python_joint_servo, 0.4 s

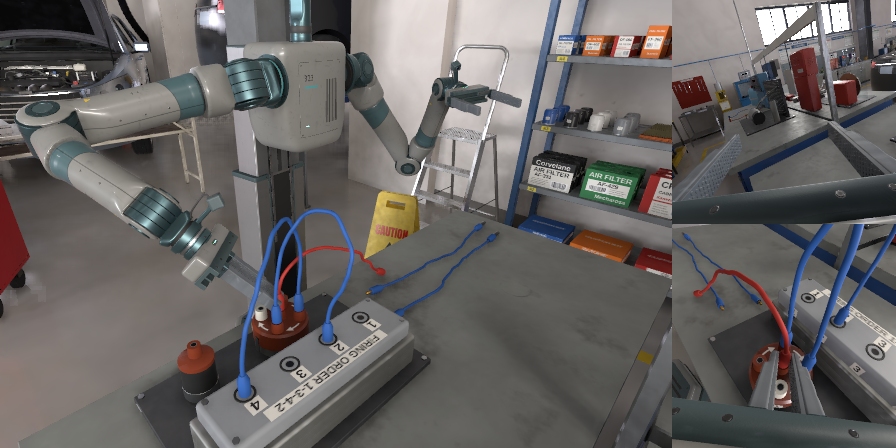R joints 110 109 -128 113 113 -37 -52, 447 -526 120, 59 45 -67, 60 -80 0, 16. L joints 13 31 19 144 -119 68 -4, 553 269 379, 85 -52 -7, -52 -85 -10, 128. Torso joints 732. Base. Camera 913 -937 573, -55 71 -44, 79 62 1
right.servo_j([1.919, 1.902, -2.234, 1.970, 1.977, -0.648, -0.900])
right.gripper.move(0.016)
left.servo_j([0.229, 0.548, 0.334, 2.511, -2.070, 1.182, -0.070])
left.gripper.move(0.128)
torso.move(0.732)
base.move(0.000, 0.000, 0.000)

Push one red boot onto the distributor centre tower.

right.servo_j([1.919, 1.903, -2.234, 1.968, 1.980, -0.650, -0.903])
right.gripper.move(0.031)
left.servo_j([0.228, 0.547, 0.335, 2.512, -2.070, 1.182, -0.070])
